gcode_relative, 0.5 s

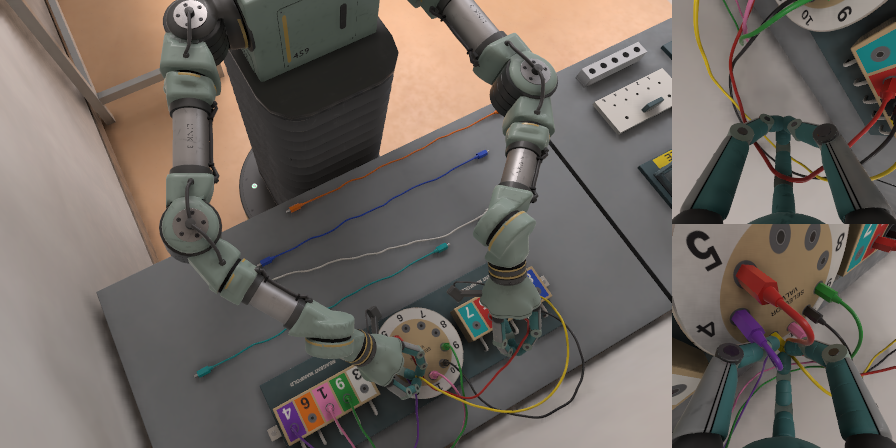R 746 -138 897, 55 49 -68, 52 43 73, 7, tips 0 -14 146, 8 5 143, -9 5 143. L 784 25 990, 71 -14 -69, -68 14 -72, 0, tips 0 4 146, 5 -3 146, -4 -4 147. Base. Camera 716 -299 1868, -30 17 -94, 48 88 0

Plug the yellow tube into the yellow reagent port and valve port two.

T1 G91 G1 X-0.1 Y0.1 Z1.1 A0.0 B0.0 C0.0 S0.0
T1 M100 (index) -3.2 -2.5 -3.0
T1 M100 (middle) 0.2 1.7 0.3
T2 G91 G1 X1.8 Y-3.0 Z-1.7 A0.0 B0.0 C0.0 S53.1
